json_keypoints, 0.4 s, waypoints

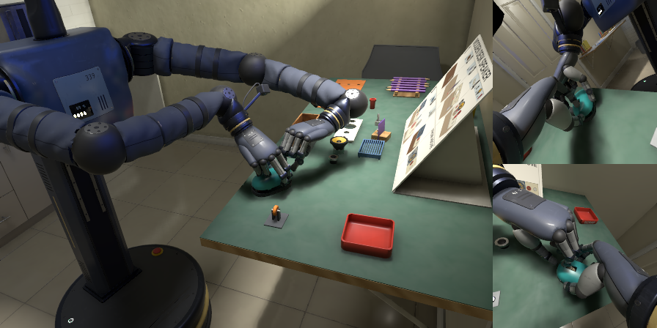R 538 194 31, 13 29 -95, 91 -41 0, 49, tips 16 15 124, 25 77 125, 7 79 125, -10 43 56, -22 42 51. L 550 221 49, -22 -48 -85, 35 78 -52, 9, tips 15 -23 124, 18 -51 121, 6 -44 74, -10 -40 66, -21 -39 60. Camera 965 -441 491, -56 68 -49, 80 59 -9
{"right": {"points": [522.4, 159.3, 144.6, 506.6, 207.6, 30.6, 569.2, 179.5, 30.7], "thumb": [15.9, 14.6, 124.5], "index": [24.9, 77.2, 125.4], "middle": [6.9, 79.1, 125.2], "ring": [-10.3, 42.6, 56.1], "little": [-22.2, 41.8, 50.7]}, "left": {"points": [576.4, 278.3, 150.8, 555.6, 232.4, 40.9, 545.3, 209.6, 56.4], "thumb": [14.7, -23.0, 124.2], "index": [18.0, -51.4, 120.9], "middle": [6.2, -43.6, 73.9], "ring": [-9.7, -40.3, 66.1], "little": [-21.5, -39.0, 59.5]}}

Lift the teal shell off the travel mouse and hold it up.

{"right": {"points": [522.4, 149.3, 172.8, 513.4, 194.5, 58.8, 562.3, 172.5, 58.8], "thumb": [20.4, 64.5, 104.5], "index": [21.5, 50.9, 118.4], "middle": [4.9, 52.5, 116.1], "ring": [-10.6, 42.2, 56.0], "little": [-21.9, 41.7, 50.6]}, "left": {"points": [565.2, 278.4, 211.3, 558.1, 240.9, 96.0, 544.3, 210.8, 112.6], "thumb": [14.7, -23.3, 123.9], "index": [14.8, -68.1, 125.1], "middle": [6.1, -43.6, 74.1], "ring": [-9.7, -40.3, 66.2], "little": [-21.3, -39.1, 59.6]}}
